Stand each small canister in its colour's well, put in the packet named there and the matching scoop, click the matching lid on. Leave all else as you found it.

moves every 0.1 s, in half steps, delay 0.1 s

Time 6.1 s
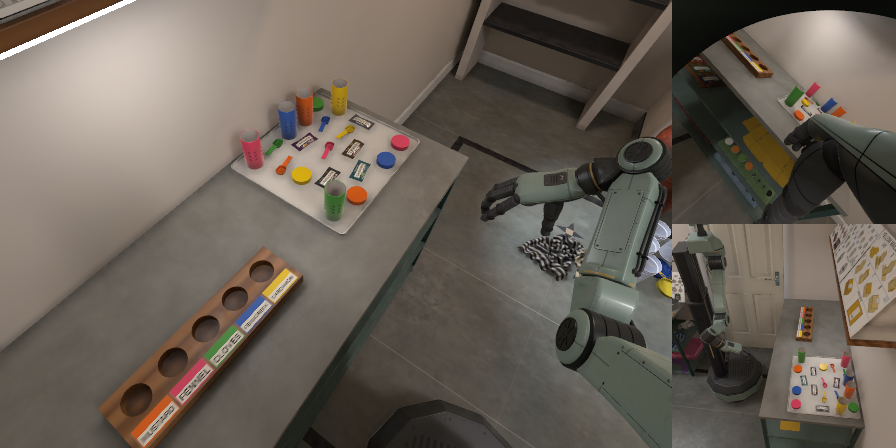C555 R607670366500600500405500532115t519487648i527625649m505626650r484626645e606644288

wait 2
Ri501500500m501500500r500488501
Ri502500500m502500500r500451492
Ri503500500m502500500r502430465
Rm502500500r503443438
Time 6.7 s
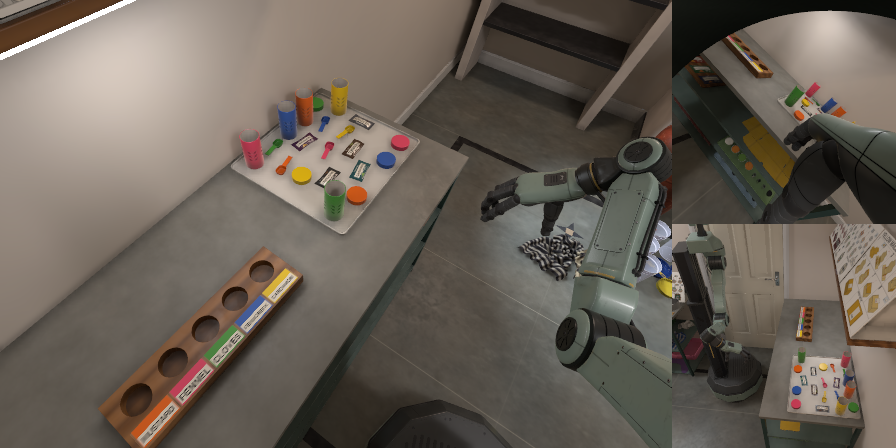C555 R607670366500600500405500532115t519487648i529625649m507626650r483589642e606644288

Rr503475446
hold
Rr500500492
Ri500499500
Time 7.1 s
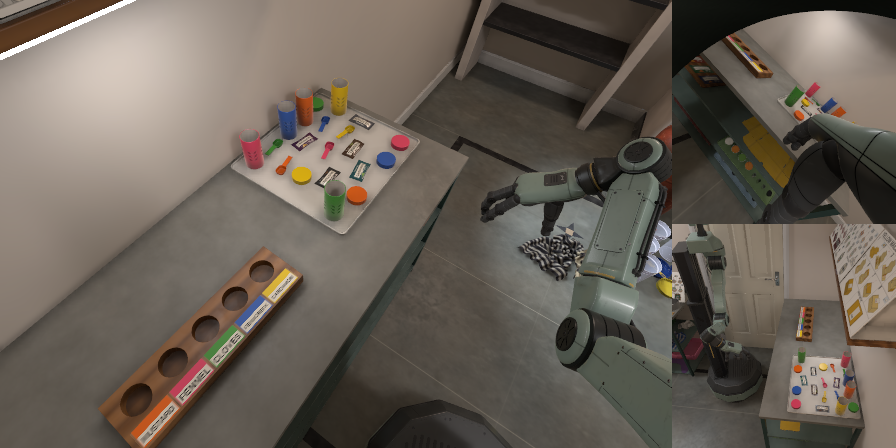C555 R607670366500600500405500532115t519487647i530625649m508626650r486549581e606644288

R486496499502500501500t500504501i500494501m500496500
R464490499504500501500t500507501i500491501m500493500
R431482500508498503500t500509501i500489500m500490500
R398474498513498507500t500510500i500490500m500490500
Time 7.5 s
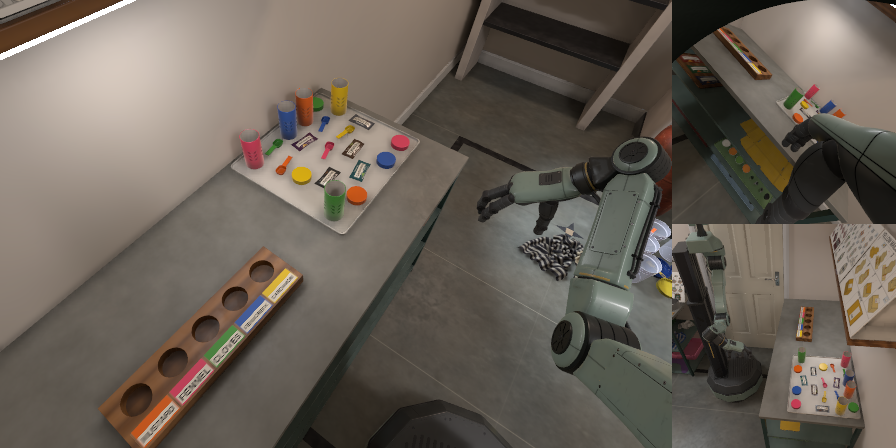C555 R602669366499600502405499532106t520493649i530616650m508620650r486549580e605645287

R381470493514498508500t500510500i500490500m500490500
R376468484516496509500t500511500i500495500m500489500
R377466475515496511500t500505500i500496500m500495500
R381466466512496514500t500505500i500497500m500495500
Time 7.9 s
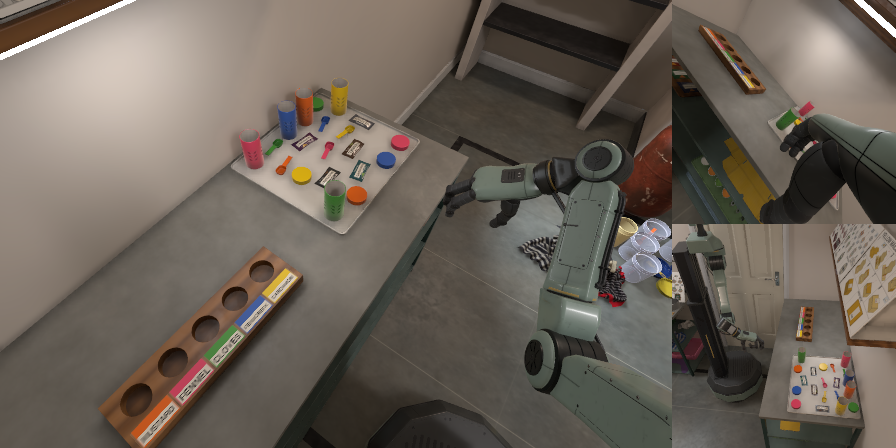C555 R575662365494599513405490529081t520506649i530606650m508607650r486549580e594651282

R384466458511496515500t500504500
R385466454511496515500t500518500i500492500m500491499r500500497
R384466448508496516500t500501500i501499500m500499500r500499500
R387466445504496515500r500500501
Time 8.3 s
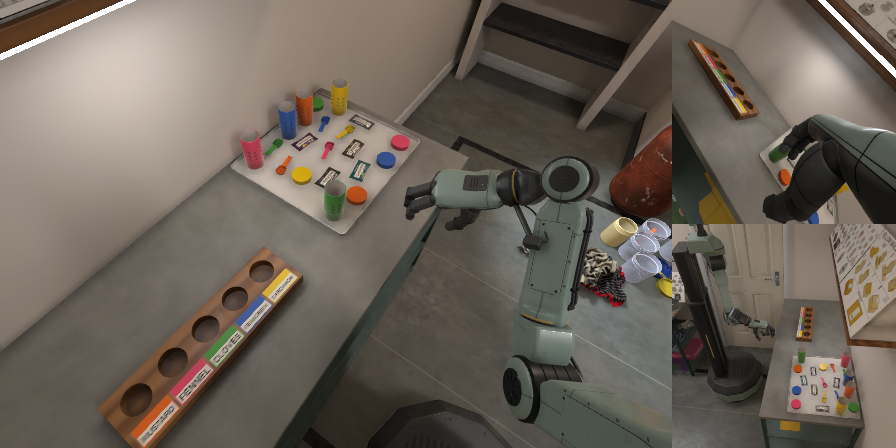C555 R549654356484596521406479525064t520517649i530600650m508600649r486549578e585656274

R389466445501496516500i500503500
R391466443499494514500
R392466441498494513500
R393466440496496512500
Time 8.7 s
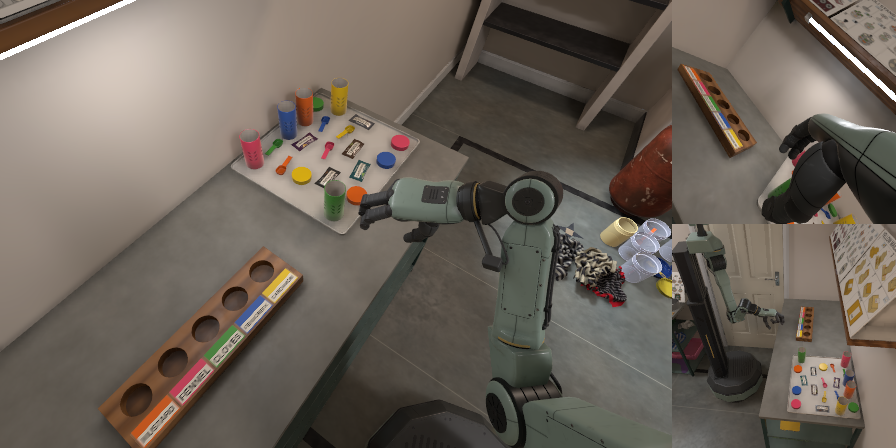C555 R524646343474594522407469522074t520510649i531602650m508603650r486548580e577659267

R392464437496496512500
R395466434493496510500
R398466429493496507500
R402466424494496505500
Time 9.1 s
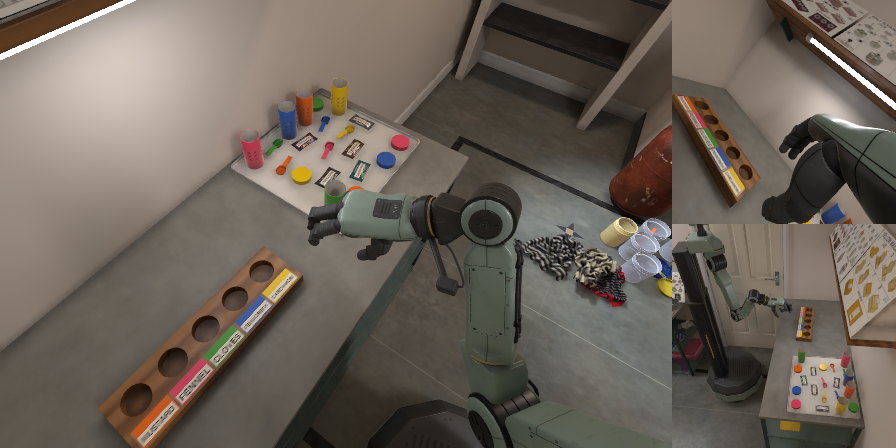C555 R500638328468593517409464521074t520510649i530602650m508603650r486548580e569659264

R408466416492496504500
R412466410492496501500
R422468409493498500500
R432472414493498500500
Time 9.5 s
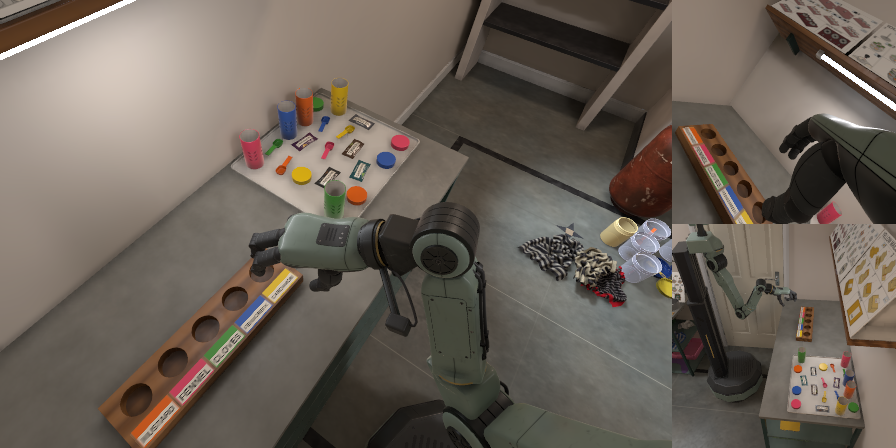C555 R479631309466593511409465521074t520510649i530602650m508603650r486548580e559658262

R449478431
R468486455497498500500
R484492478
hold
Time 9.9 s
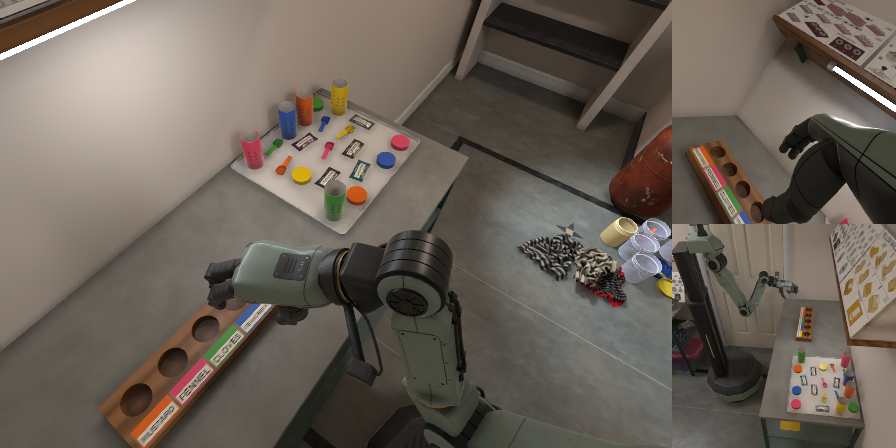C555 R470627296467594508408466521074t520510649i530602650m508603650r486548580e551657259

R500500500
hold
hold
B500500499
B500500496
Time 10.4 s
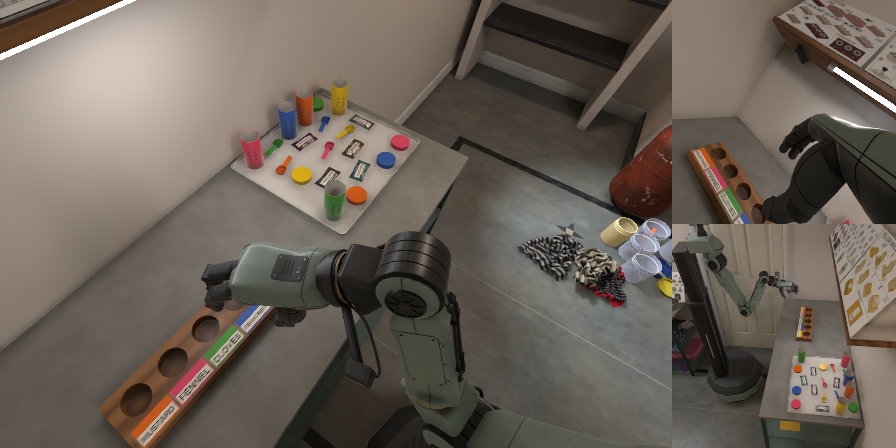C555 R469627295467594508409466521074t520510649i530602650m508603650r486548580e550657259

B499500491
B499500486
B499500482
B499500478
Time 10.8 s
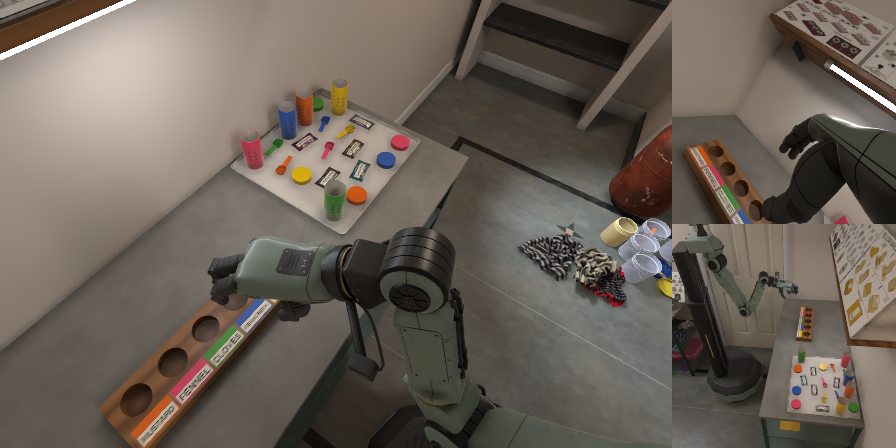C555 R471627298467594509409466524074t520510649i530602650m508603650r486548580e551657260

B498500473
R500500503 B498500469
B498500466
B497500462
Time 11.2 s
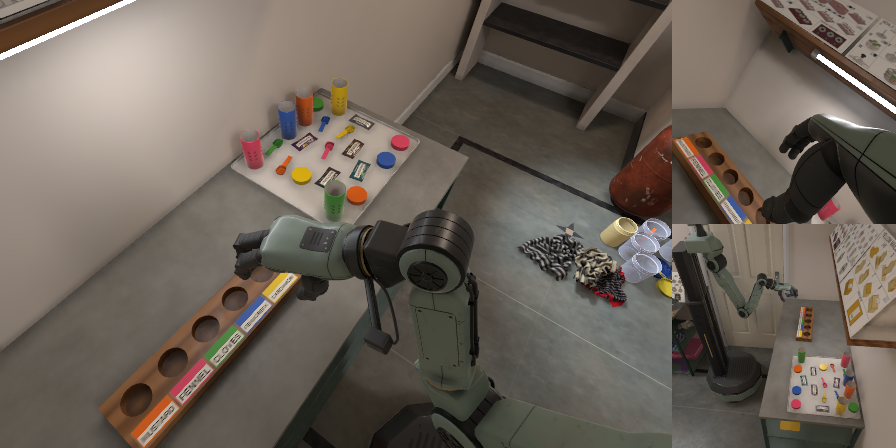C555 R478627308468594512411466531074t520510649i530602650m508603650r486548580e555657264

B497500458
B497500455
B497500452
B496500448
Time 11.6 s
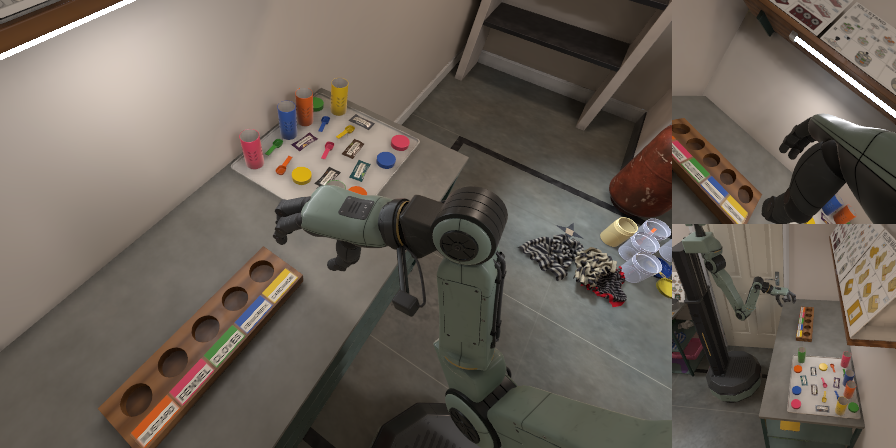C555 R491627323469594516416466542074t520510649i530602650m508603650r486548580e562657269

B496500445
B496500443
B496500441
B496500438
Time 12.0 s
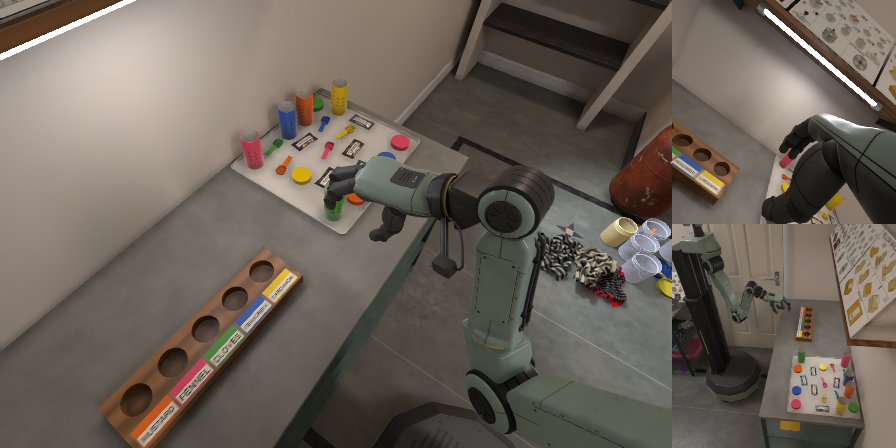C555 R511627339472594520424466555074t520510649i530602650m508603650r486548580e571657274

B496500436
R503500500 B495500434
B495500433
B495500432
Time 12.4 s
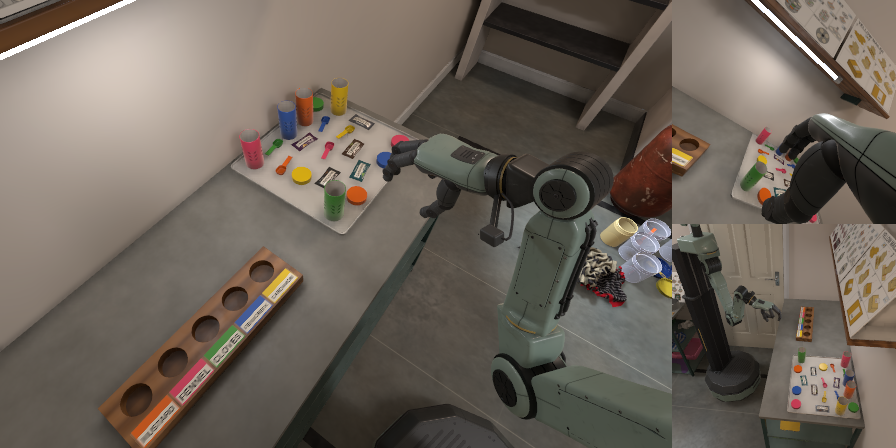C555 R538627354477594525436466569074t520510649i530602650m508603650r486548580e584657278

B495500431
B495500430
B495500430
B495500430
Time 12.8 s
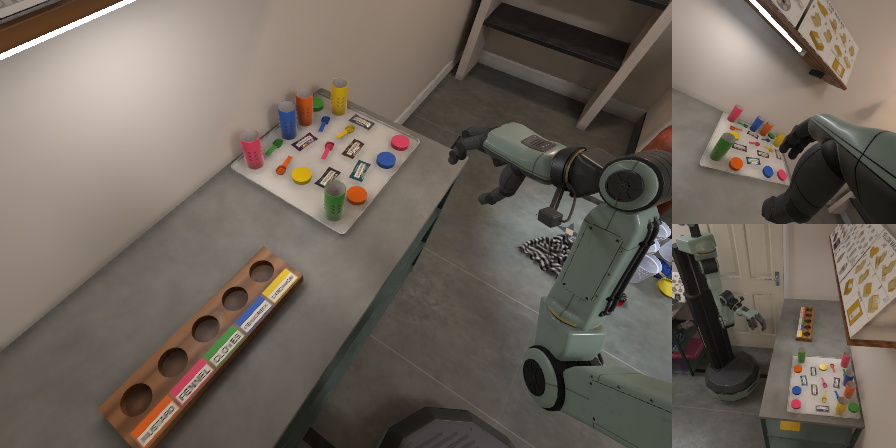C555 R569627363483594530453466581074t520510649i530602650m508603650r486548580e598657279

B495500430
B495500430
B496500431
B496500432
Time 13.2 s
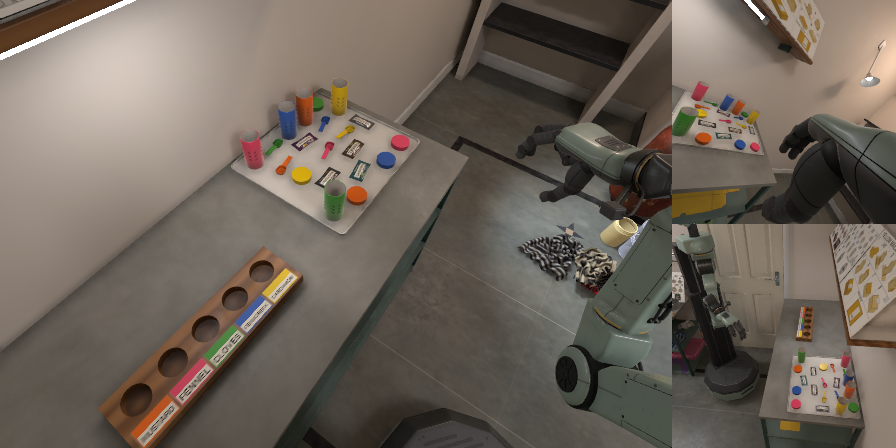C555 R602627365490594533471466589074t520510649i530602650m508603650r486548580e612657277

B495500434
B495500435
B495500437
B496500439
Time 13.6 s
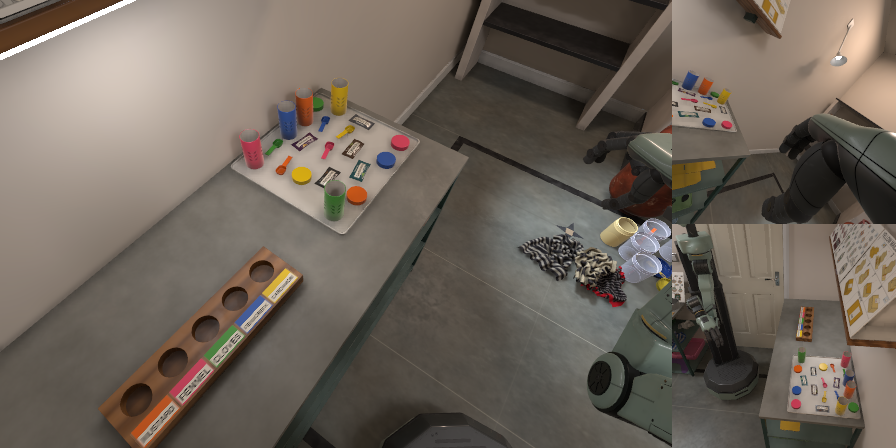C555 R633627361496594534490466593074t520510649i530602650m508603650r486548580e624657273

R499500502 B496500442
B496500444
B496500447
B496500450
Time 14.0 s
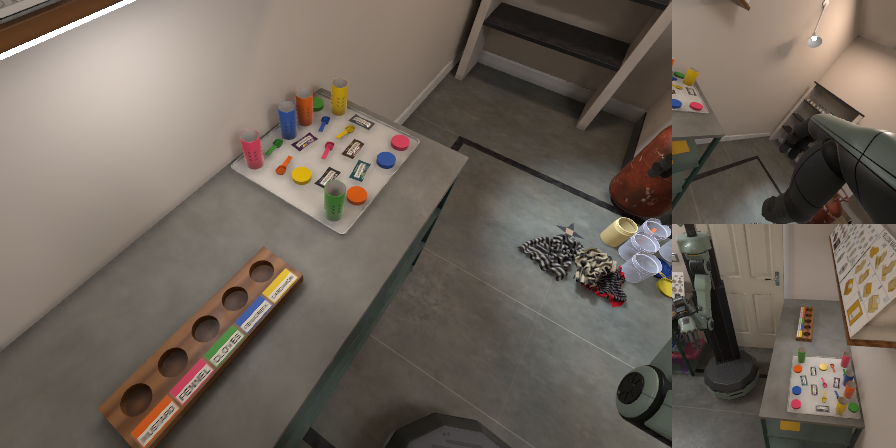C555 R659627353503594534507466594074t520510649i530602650m508603650r486548580e634657267

B497500454
B497500457
R499500502 B497500460
B497500464
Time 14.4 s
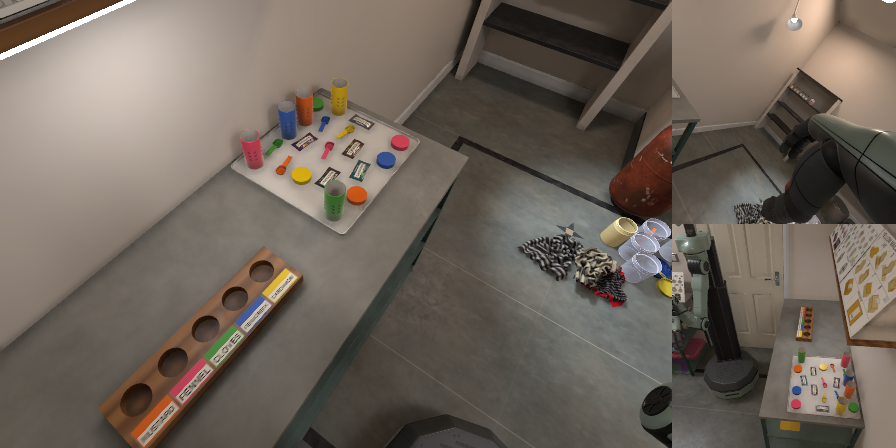C555 R676627343507594534519465592074t520510649i530602650m508603650r486548580e642657261

B498500468
B498500472
R499500502 B498500476
B498500481
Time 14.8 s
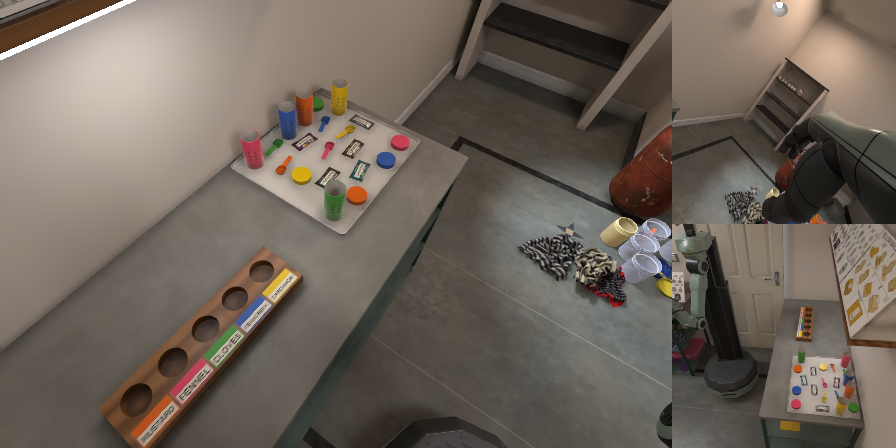C555 R691627333511594533530466589074t520510649i530602650m508603650r486548580e646657256

B499500485
R497500500 B499500489
B500500493
B501500498
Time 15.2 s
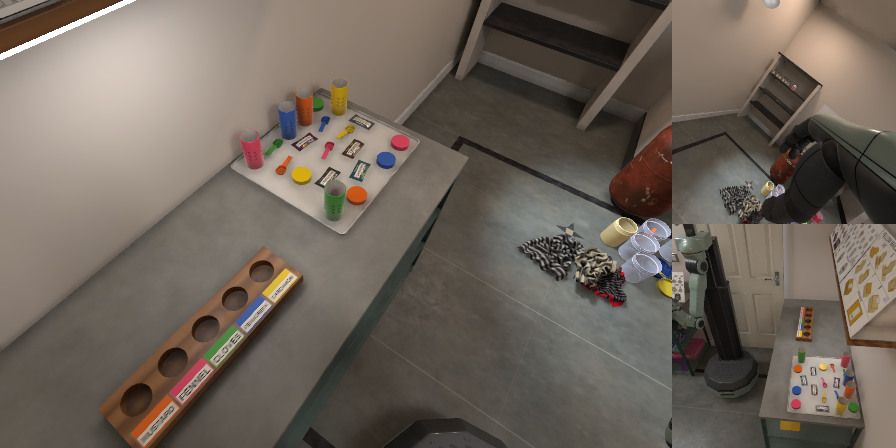C555 R696627328513594532535466587074t520510649i530602650m508603650r486548580e648657254

B504500505
B510500513
B518500522
R501502506 B526501531
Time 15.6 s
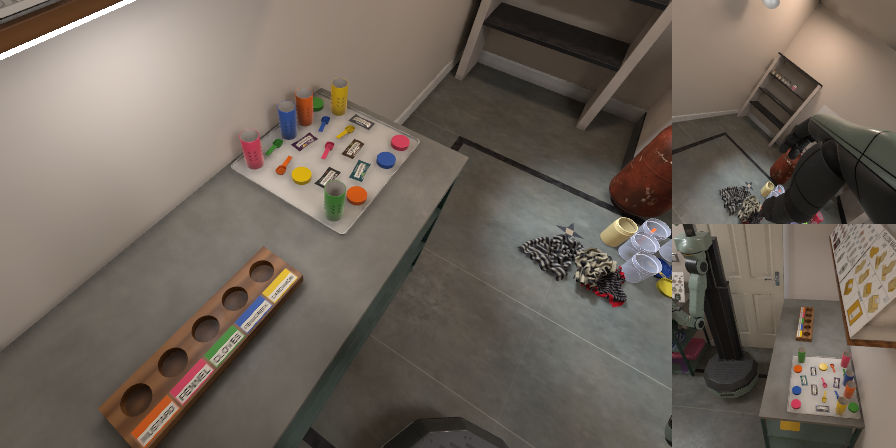C555 R696626331513594532534465587074t520510649i530602650m508603650r486548580e649657256

B532501539
B538502544
B543502550
R498500503 B547503554
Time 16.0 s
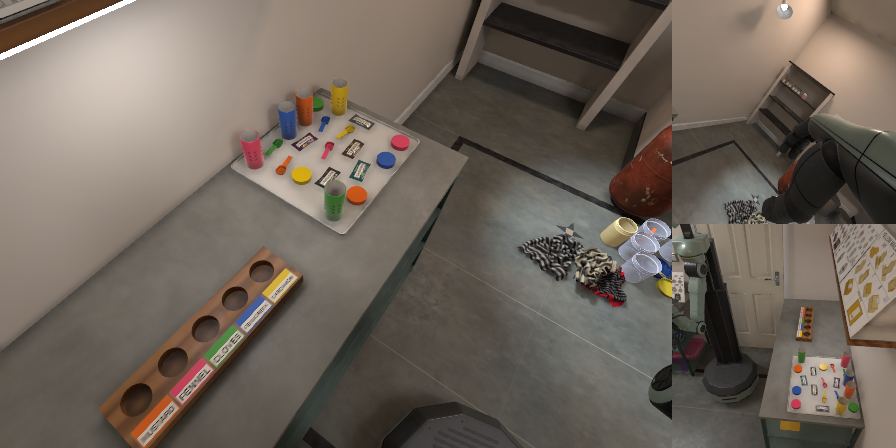C555 R688627353509594533524465591074t520509649i530602650m508603650r486548580e649657273

B551503558
B555503561
R499502502 B557504563
B558504565
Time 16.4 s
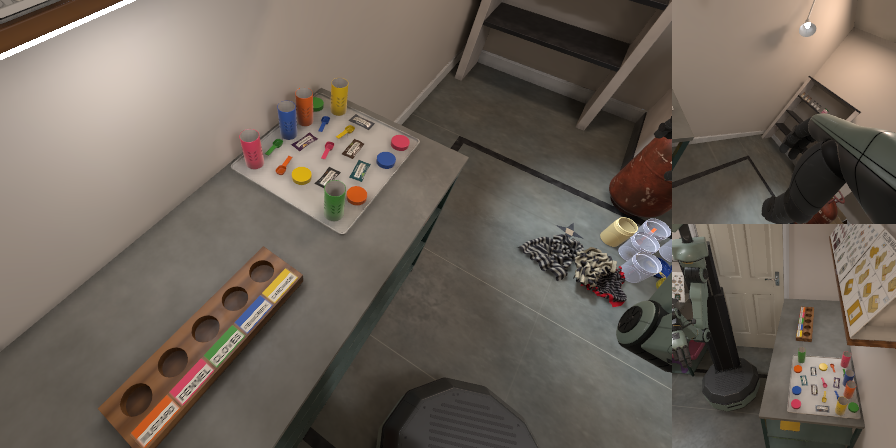C555 R669627386503594534507465594074t520509649i530602650m508603650r486548580e646657301

B558504563
B557504563
B556503561
B553503558
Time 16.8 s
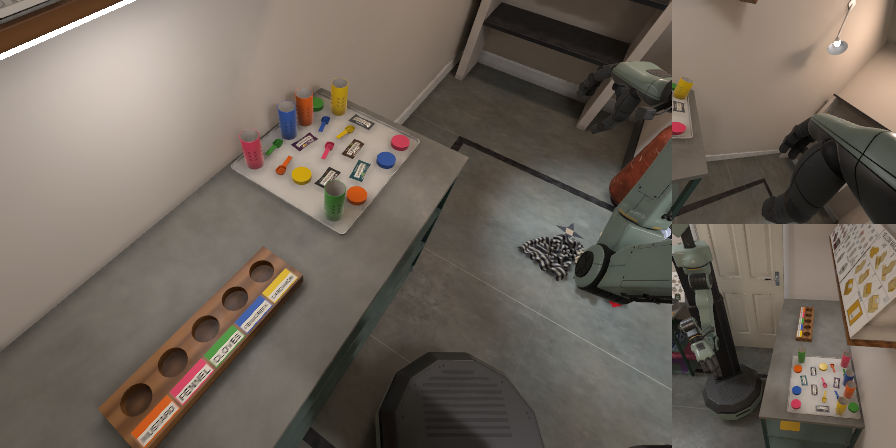C555 R642627419496594534488466593074t520509649i530602650m508603650r486548580e636657331

B549503556
B545503551
B541502544
B535502537
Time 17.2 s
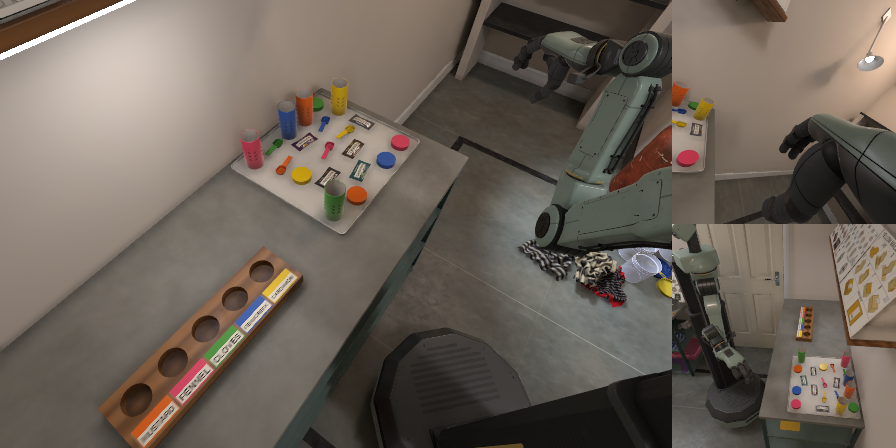C555 R613627443490594533472466590074t520509649i530602650m508603650r486548580e623657355

B528501531
R502498497 B521501523
B514501516
R505498496 B507501509
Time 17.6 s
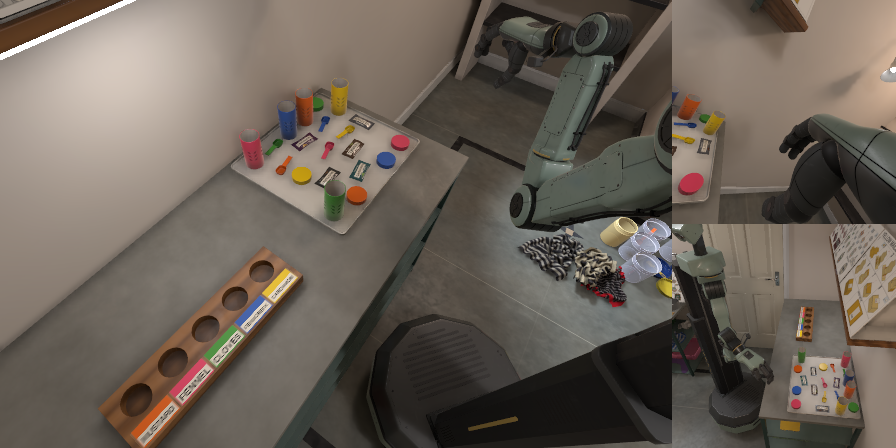C555 R595627455487594532463466587074t520509649i530602650m508603650r486548580e613657368

R504498498
hold
hold
hold
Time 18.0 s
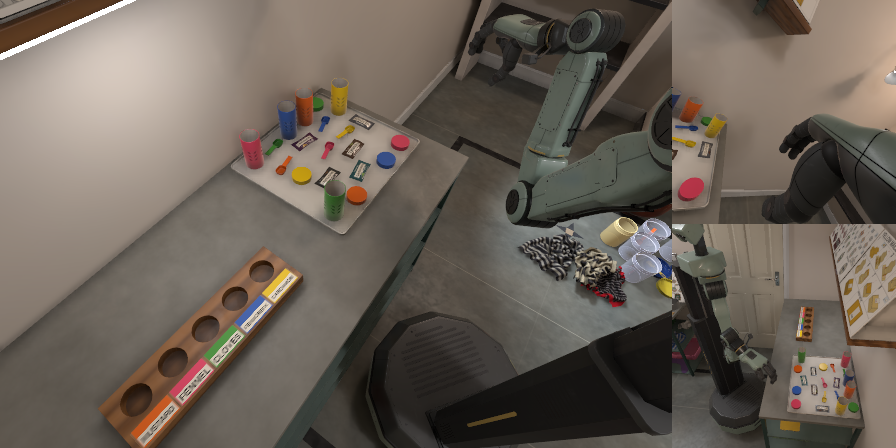C555 R593627456486594532462466586074t520509649i530602650m508603650r486548580e612657369

hold
hold
hold
R499512519500506500500 B500500500
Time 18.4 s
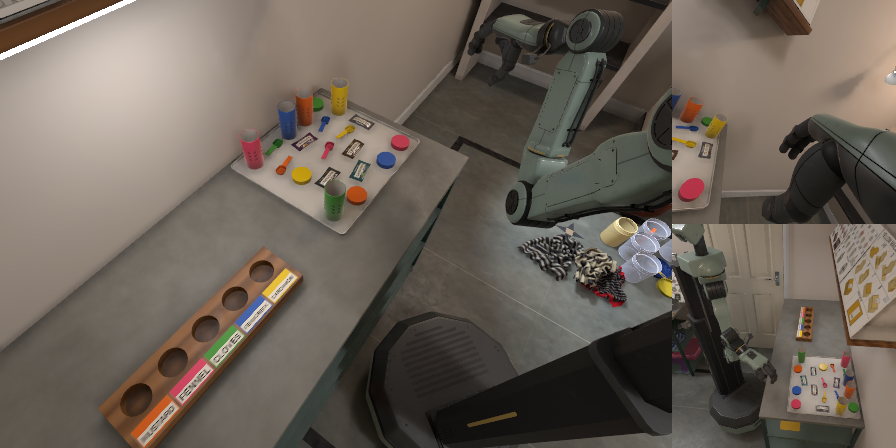C555 R593627456486594532462466586074t520509649i530602650m508603650r486548580e612657369

R493526544500512500500
R487546572500522500500
R486560594500530500500
R487566587501530498500
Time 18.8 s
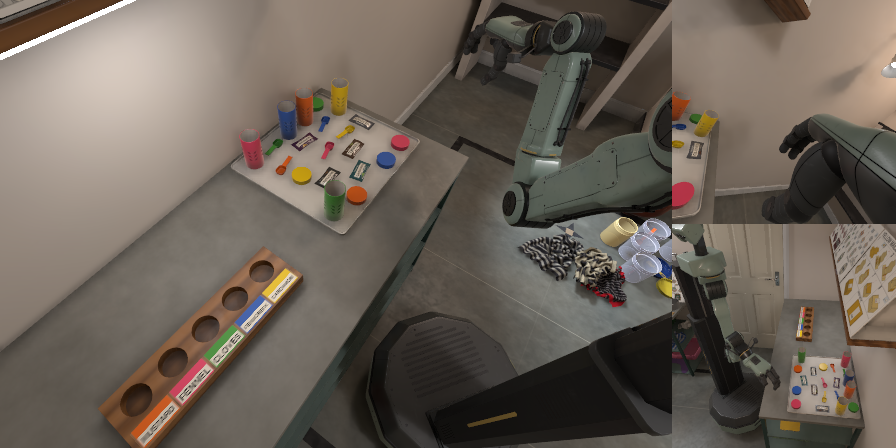C555 R591632465489594532470466589074t520509649i530602650m508603650r486548580e609657369

R491562567503526500500
R495550538504518501500
R499534514503510500500
R500516503
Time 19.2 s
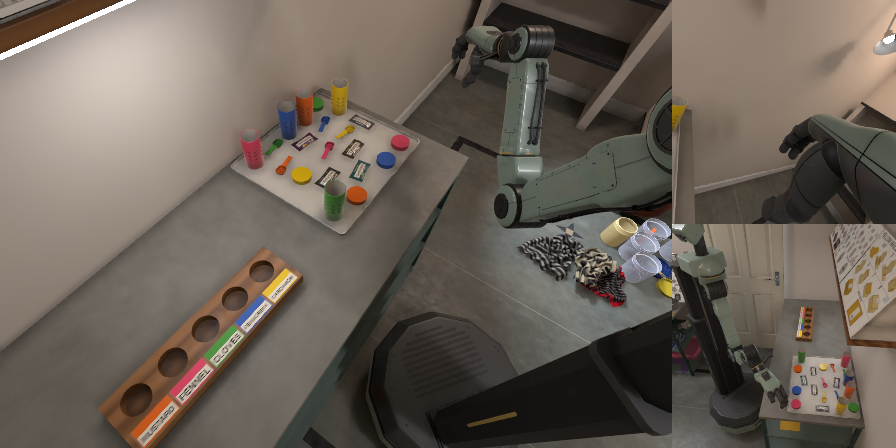C555 R590646480495594533487467593074t520509649i530602650m508603650r486549580e605657368

hold
R500502500
hold
hold
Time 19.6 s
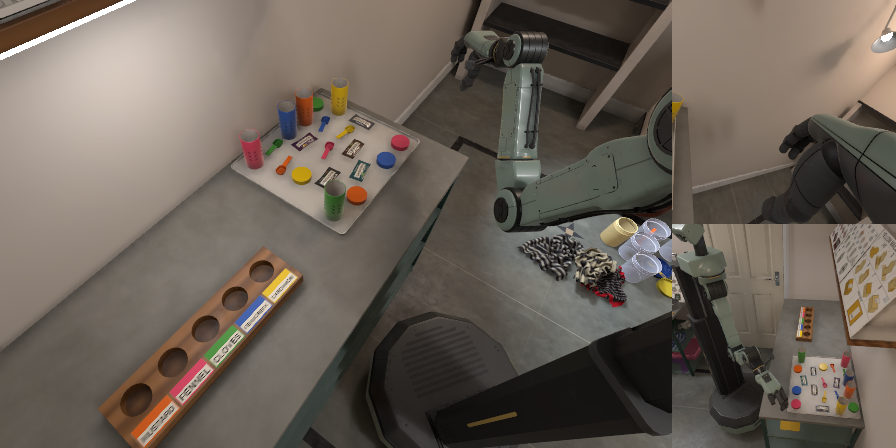C555 R590648481496594534489466593074t520509649i530602650m508603650r486549580e605658367

R500498500
Re499506504
R500498500e499512509
Re499516514
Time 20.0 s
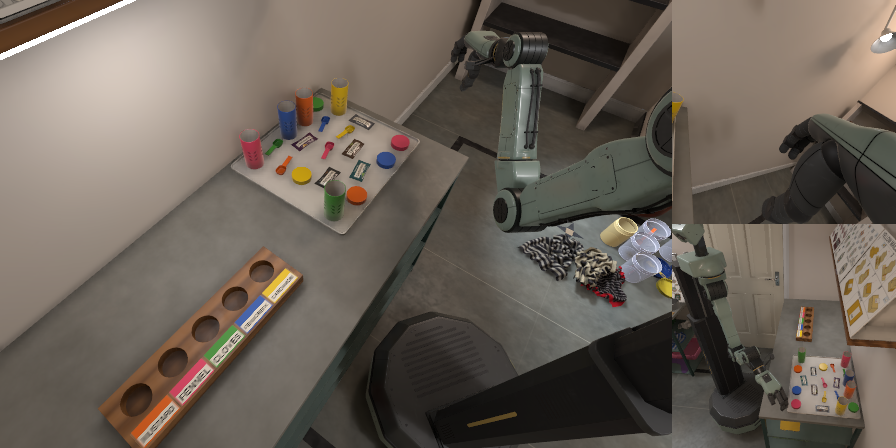C555 R590648481496594534489466593074t520509649i530602650m508603650r486549580e605658367

Re499520519
R500498500e498522520
Re498524523
Re498524526
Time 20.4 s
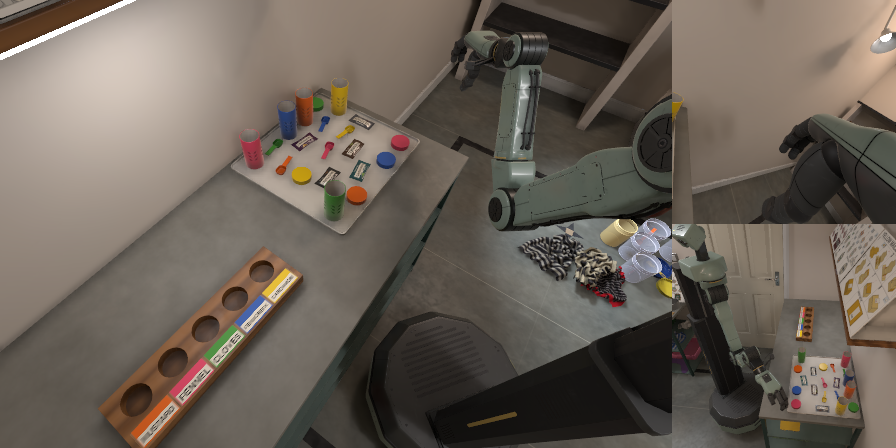C555 R590648481496594534489466593074t520509649i530602650m508603650r486549580e605663370

Re497526528
Re497526528
Re497524528
R500498500500500500500e497522528
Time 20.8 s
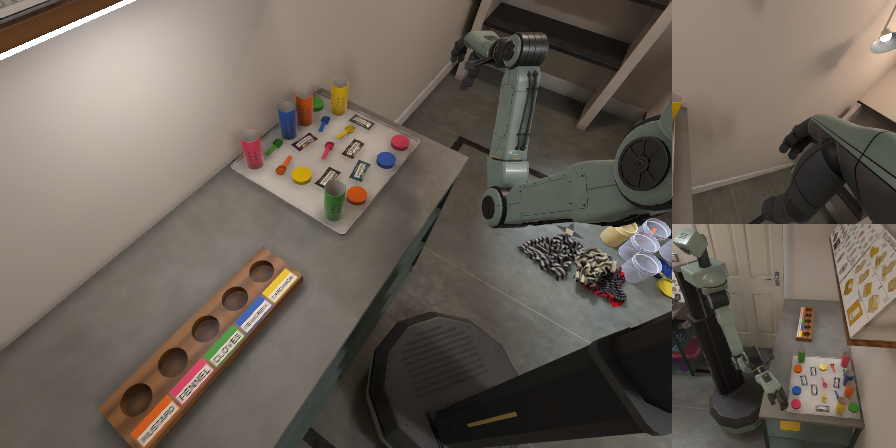C555 R590648481496594534489466593074t520509649i530602650m508603650r486549580e604668376

Re497522528
Re497522528
R500500500e497520528
Re497518525
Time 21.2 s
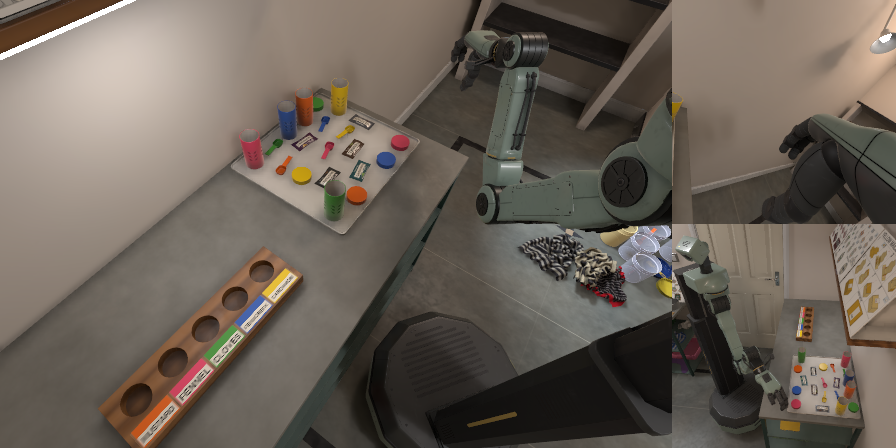C555 R590648481496594534489466593074t520509649i530602650m508603650r486549580e604673382

Re498514520
R500502500e499510514
Re499508509
hold
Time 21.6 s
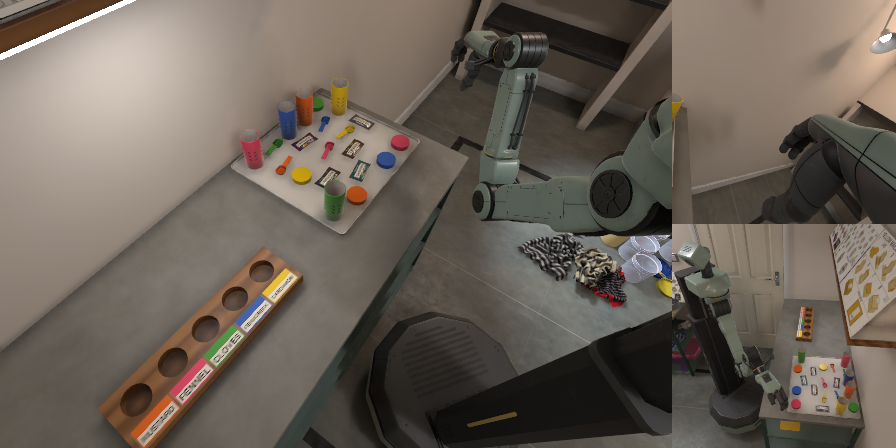C555 R590648481496594534489466593074t520509649i530602650m508603650r486549580e603676387

hold
hold
hold
R481504506
R456508513497500500500
